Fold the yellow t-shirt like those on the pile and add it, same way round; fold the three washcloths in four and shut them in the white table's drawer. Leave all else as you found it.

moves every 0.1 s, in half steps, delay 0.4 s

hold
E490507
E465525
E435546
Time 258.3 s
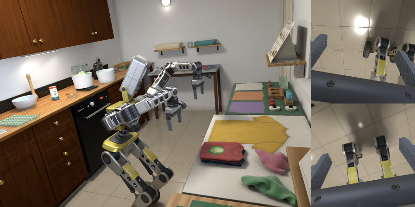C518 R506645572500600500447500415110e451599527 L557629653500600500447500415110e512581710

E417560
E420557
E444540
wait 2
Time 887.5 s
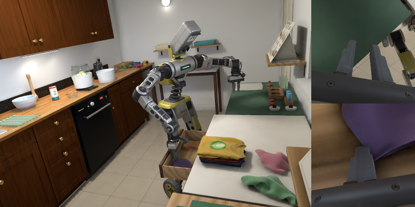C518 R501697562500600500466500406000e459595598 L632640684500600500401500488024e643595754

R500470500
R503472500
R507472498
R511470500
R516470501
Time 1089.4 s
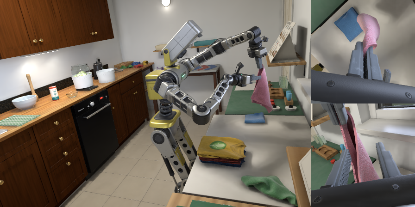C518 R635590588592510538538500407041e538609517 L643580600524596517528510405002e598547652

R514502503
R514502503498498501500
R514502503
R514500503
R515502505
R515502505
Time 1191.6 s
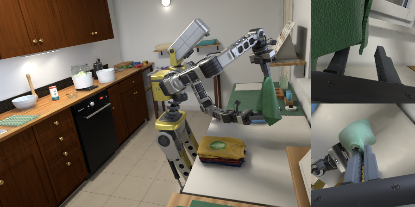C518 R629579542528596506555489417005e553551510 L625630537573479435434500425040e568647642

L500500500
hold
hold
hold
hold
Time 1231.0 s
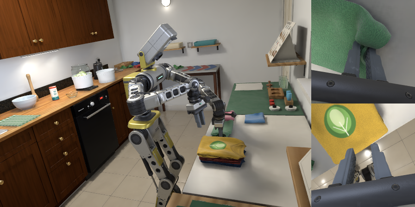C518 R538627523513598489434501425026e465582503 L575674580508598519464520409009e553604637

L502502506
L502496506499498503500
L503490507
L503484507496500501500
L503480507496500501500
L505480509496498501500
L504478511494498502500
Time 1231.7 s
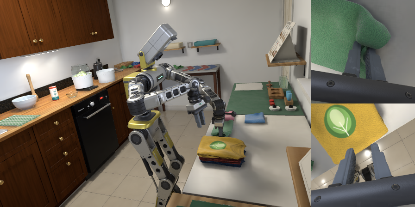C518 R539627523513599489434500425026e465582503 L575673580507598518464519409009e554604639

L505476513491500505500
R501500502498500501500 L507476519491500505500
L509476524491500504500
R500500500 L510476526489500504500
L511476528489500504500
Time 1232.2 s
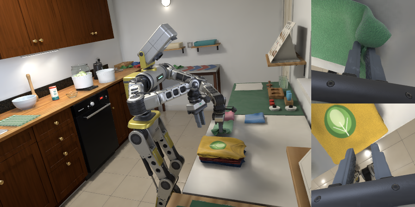C518 R539627523513599489434501425026e465582503 L576667583505599513465514408009e559603645

L510480526487500505500
L509484524487500505500
L508486522488500507500
L508488522488500507500
L508490521487500505500e508498544
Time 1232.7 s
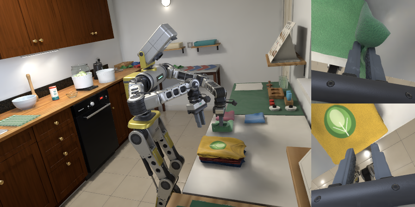C518 R539627523513598488434500425026e465582503 L579660590501600503464503407009e565602657

L507490519489500504500
L506492515491500504500
L504496511493500503500
L504496511493500503500
L504496511494500502500
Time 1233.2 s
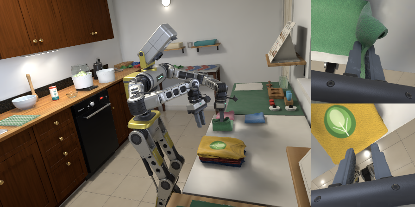C518 R539627523513598488434500425026e465582503 L581657596496600491464490407008e568603670

L502498506496500501500
hold
hold
hold
L501502502498500501500
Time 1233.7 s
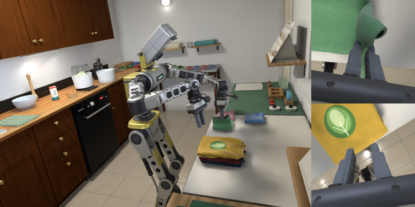C518 R539627523513598488434500425026e465582503 L583656599494599485464484408008e568603677

L502502506496500501500
L504502509493500503500
L504502511491500504500
L506504515489500504500
L506506515485500506500
L507508519483500506500
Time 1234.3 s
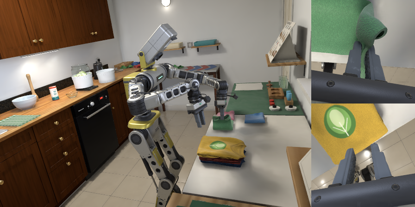C518 R539627523513598488434500425026e465582503 L583656600493598483464482408008e568603678

L508508522481500507500
L509510524479500508500
L509512524479500508500
L510514526478500508500
L510514526476500509500
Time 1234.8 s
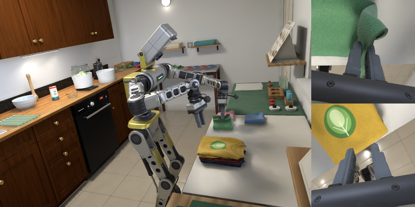C518 R539627523513598488434500425026e465582503 L585657603489595472466470411008e567606687

L510516526478500508500
L509518524478500508500
L508518521479500508500
L507518519481500507500
L506516517483500506500
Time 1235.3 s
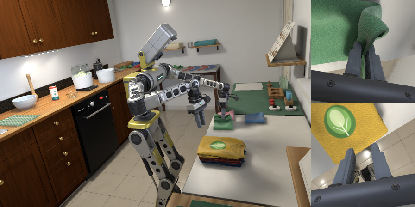C518 R539627523513598488434500425026e465582503 L588661611481586452469448420008e563611699

L505514513487500505500
L504512511489500504500
L504510509489500504500
L504510509491500504500
hold
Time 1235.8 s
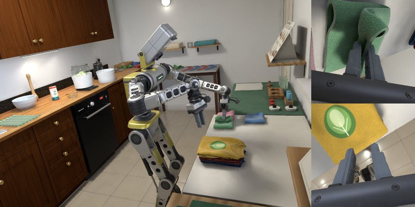C518 R539627523513598488434500425026e465582503 L590665616475575438473433430008e558616705

hold
hold
hold
hold
L498500501
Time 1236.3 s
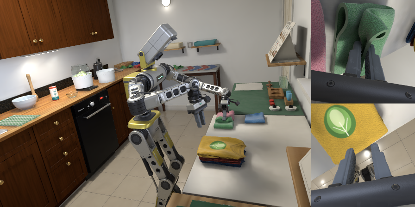C518 R539627523513598488434500425026e465582503 L590668618473569433475428435008e556618707

hold
L498502501
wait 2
L499494496500500500513
L497490493500500500525
L496490491
L496490491500500500507
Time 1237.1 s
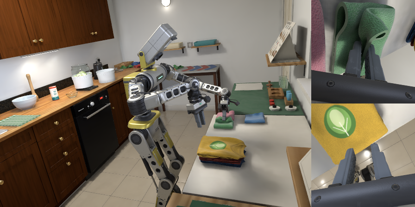C518 R539627523513598488434500425026e465582503 L590668618473569433475428435008e556618707

L497490493
L499494498
L503498507
L506500517e500492511
L508502522e499490513
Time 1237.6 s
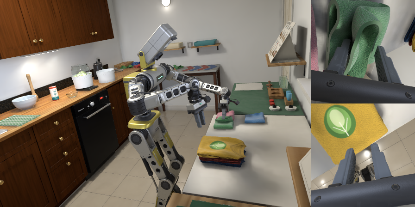C518 R539627523513598488434500425026e465582503 L589666617473570433475428435040e556618706

L510500520
L505500513
hold
hold
hold
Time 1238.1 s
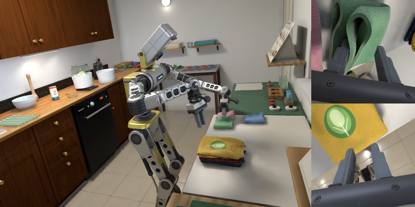C518 R539627523513598488434500425026e465582503 L590665619474570433475428435040e556616708

L504496509
L508488521
L510482526
L512476526
L511470528503502497500
L509464529506502493500
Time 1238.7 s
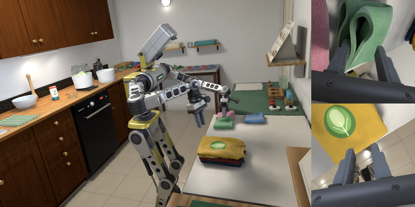C518 R539627523513598488434500425026e465582503 L591665622473570433475428435040e556616709

L507462531513504489500
L504462533520508484500
L498460535525510482500
L494458536526508479500
L490456536525510476500
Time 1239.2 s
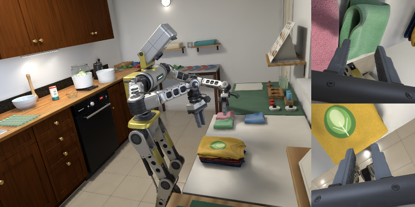C518 R539627523513598488434500425026e465582503 L594658629475572435473430434040e556612714

L485456533521512475500
L482456532519512476500
L480458531517512477500
L476462528513510478500
L478466526510508481500
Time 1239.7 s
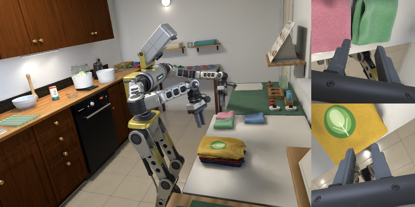C518 R539627523513598488434500425026e465582503 L594647638484586452458450424040e556602721

L478472521509508484500
L479476518510508486500
L482478515508506488500
L485482512505504490500
L490490508
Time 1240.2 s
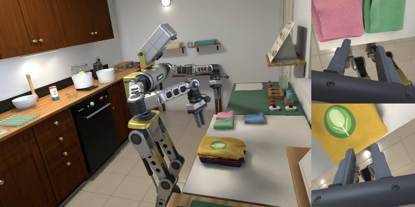C518 R539627523513598488434500425026e465582503 L588636646501594466441473424040e553595728

L496498501502502499500
L499500498
L502500499500500500500
L500500500
B500500503
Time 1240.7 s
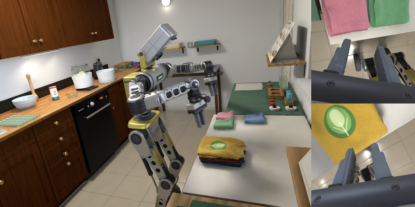C518 R539627523513598488434500425026e465582503 L583630651511595472435486426040e551591732

B499500509
B499500516
B499500523
L501500502 B499500530
R503500501 B499500536
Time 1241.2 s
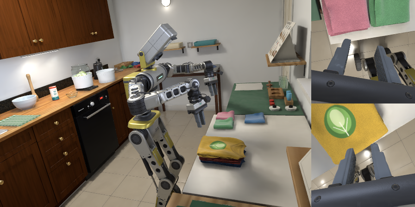C518 R539627523513598488434500425026e465582503 L583630651511596473435486426040e551592732

B499500541
B499500547
B498500553
B498500558
L498500502 B498500562
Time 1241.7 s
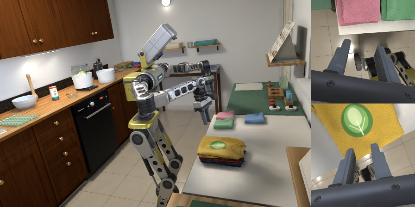C518 R549627531514598490442500419026e477582504 L581630662513596474442486420040e540592740

B498500567
R500500502 B498500571
R500500502 B498500574
B497499577
B497499579
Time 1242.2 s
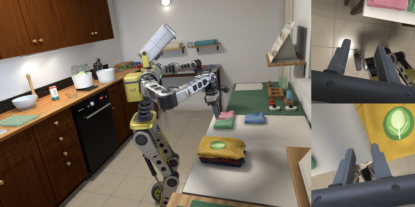C518 R567627550516598493459500409026e503582509 L571630686518596477460486410040e516591753

B497500581
B498500583
B497500584
B497500584
B497500584
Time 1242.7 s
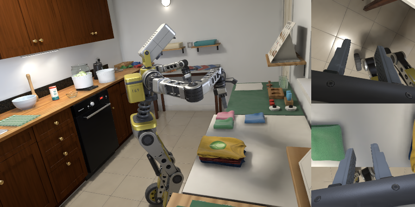C518 R585627583517598497487500401026e536582525 L551630713524596483487486402040e479591762

B498500584
B498500582
B497500580
B497499578
B498499575
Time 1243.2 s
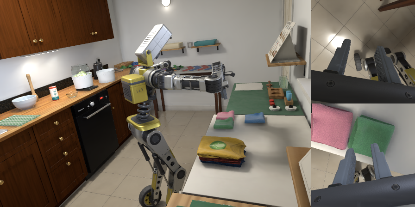C518 R594627623517598503519500402026e565582553 L520630736528596492519486403040e436591760

B498500572
B498500568
B498500564
B498500559
B498500554
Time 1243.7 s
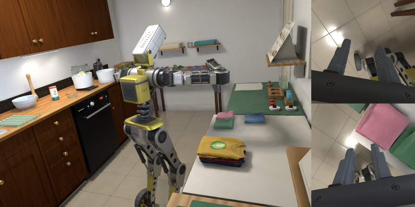C518 R590627662516598508547500412026e583582586 L485630748530595500547486413040e398591745

B498500549
B499500543
R501500497 L502500499 B499500537
B499500531
B499500525
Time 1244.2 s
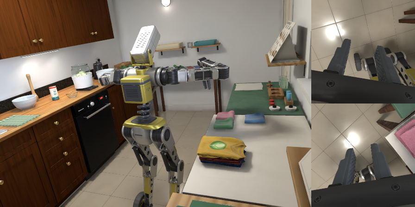C518 R578627691513598511567500425026e590582615 L457630750529596507566486426040e373591727

B499500518
R502500499 L503500501 B500500511
hold
B505500501
B514500500
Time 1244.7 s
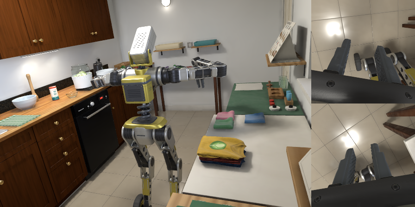C518 R569627705512598513576500435026e591582632 L441630747527596511575486436040e361592714

B526500500
B537500500
B547500500
B554500500
B560500500
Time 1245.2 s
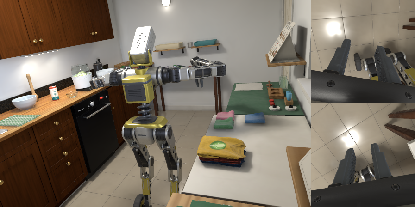C518 R568627709511598514577500437026e592582636 L439630749527595512577486437040e360592714

B563500500
B565500500
B565500499
B564500499
B559500500
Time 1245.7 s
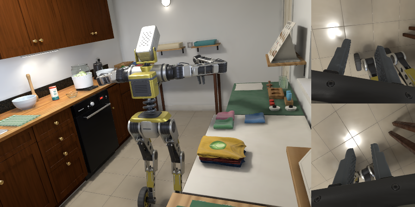C518 R577627734511598513577500437026e600582661 L448630774527596512577486437040e369592739

B553500500
B545500500
B536500500
B526500500
B515500500
